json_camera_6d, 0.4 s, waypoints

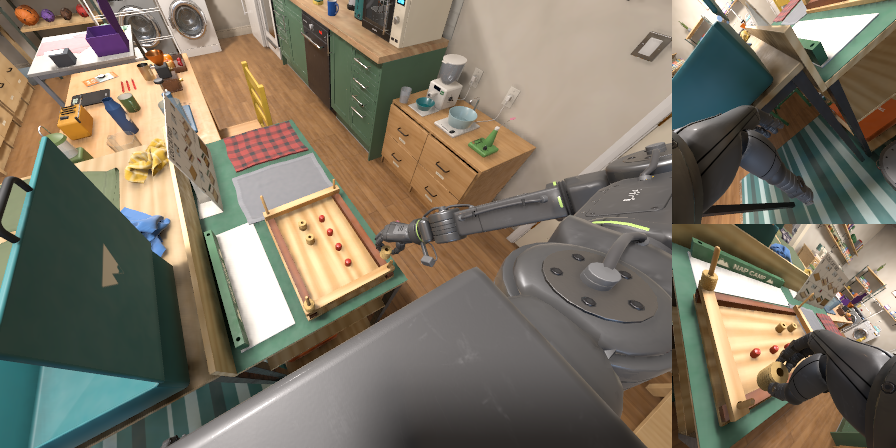R 150 73 695, -3 55 84, -90 -38 22, 22, tips 13 23 104, 20 58 105, 5 55 105, -9 36 47, -18 35 43. L -325 520 511, 0 56 83, 47 73 -50, 81, tips 13 10 103, 18 -89 104, 3 -90 105, -11 -90 102, -24 -88 86. Base. Camera 1607, 0 -56 -83
{"right": {"position": [0.150, 0.073, 0.695], "rotation": [-0.440, 0.742, -0.505, -0.897, -0.385, 0.216], "gripper": 0.022, "thumb": [0.013, 0.023, 0.104], "index": [0.020, 0.058, 0.105], "middle": [0.005, 0.055, 0.105], "ring": [-0.009, 0.036, 0.047], "little": [-0.018, 0.035, 0.043]}, "left": {"position": [-0.325, 0.520, 0.511], "rotation": [0.884, -0.386, 0.264, 0.468, 0.729, -0.499], "gripper": 0.081, "thumb": [0.013, 0.010, 0.103], "index": [0.018, -0.089, 0.104], "middle": [0.003, -0.090, 0.105], "ring": [-0.011, -0.090, 0.102], "little": [-0.024, -0.088, 0.086]}, "base": [0.000, 0.000, 0.000]}

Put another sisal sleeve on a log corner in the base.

{"right": {"position": [0.176, 0.083, 0.698], "rotation": [-0.465, 0.731, -0.499, -0.885, -0.405, 0.230], "gripper": 0.007, "thumb": [0.016, 0.044, 0.097], "index": [0.018, 0.047, 0.102], "middle": [0.005, 0.047, 0.102], "ring": [-0.008, 0.035, 0.048], "little": [-0.018, 0.035, 0.043]}, "left": {"position": [-0.325, 0.519, 0.511], "rotation": [0.884, -0.386, 0.265, 0.468, 0.729, -0.499], "gripper": 0.081, "thumb": [0.013, 0.010, 0.103], "index": [0.018, -0.089, 0.104], "middle": [0.003, -0.089, 0.105], "ring": [-0.011, -0.090, 0.102], "little": [-0.024, -0.088, 0.086]}, "base": [0.000, 0.000, 0.000]}
